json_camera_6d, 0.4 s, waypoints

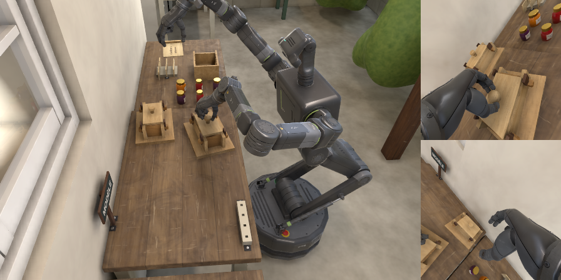R -155 -414 1329, 1 73 68, -92 27 -28, 69, tips 15 5 125, 24 89 126, 6 89 125, -10 40 66, -21 39 59. L -14 -104 1426, 0 74 68, 92 27 -29, 30, tips 15 -22 124, 23 -67 125, 6 -67 126, -10 -43 56, -22 -42 51. Base. Camera 1035, -1 -72 -69
{"right": {"position": [-0.155, -0.414, 1.329], "rotation": [0.391, 0.626, -0.675, -0.920, 0.275, -0.279], "gripper": 0.069, "thumb": [0.015, 0.005, 0.125], "index": [0.024, 0.089, 0.126], "middle": [0.006, 0.089, 0.125], "ring": [-0.010, 0.040, 0.066], "little": [-0.021, 0.039, 0.059]}, "left": {"position": [-0.014, -0.104, 1.426], "rotation": [0.397, -0.621, 0.676, 0.918, 0.269, -0.291], "gripper": 0.030, "thumb": [0.015, -0.022, 0.124], "index": [0.023, -0.067, 0.125], "middle": [0.006, -0.067, 0.126], "ring": [-0.010, -0.043, 0.056], "little": [-0.022, -0.042, 0.051]}, "base": [0.000, 0.000, 0.000]}

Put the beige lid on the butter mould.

{"right": {"position": [-0.155, -0.414, 1.328], "rotation": [0.391, 0.626, -0.675, -0.920, 0.275, -0.279], "gripper": 0.069, "thumb": [0.015, 0.005, 0.125], "index": [0.024, 0.089, 0.126], "middle": [0.006, 0.089, 0.125], "ring": [-0.010, 0.040, 0.065], "little": [-0.022, 0.040, 0.059]}, "left": {"position": [0.001, -0.140, 1.369], "rotation": [0.396, -0.621, 0.676, 0.918, 0.270, -0.290], "gripper": 0.049, "thumb": [0.015, -0.015, 0.124], "index": [0.023, -0.078, 0.125], "middle": [0.006, -0.078, 0.126], "ring": [-0.010, -0.041, 0.063], "little": [-0.021, -0.040, 0.057]}, "base": [0.000, 0.000, 0.000]}
